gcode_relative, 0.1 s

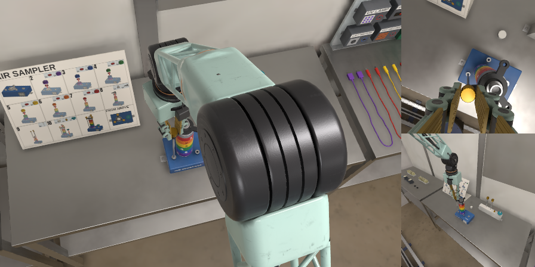R 786 53 1141, 0 0 -100, 29 -96 0, 26. Base. Camera 318 148 2151, 39 -15 -91, -25 -97 5

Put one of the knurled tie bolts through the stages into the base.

G91 G1 X0.0 Y0.0 Z0.0 A0.0 B0.0 C0.0 S36.0
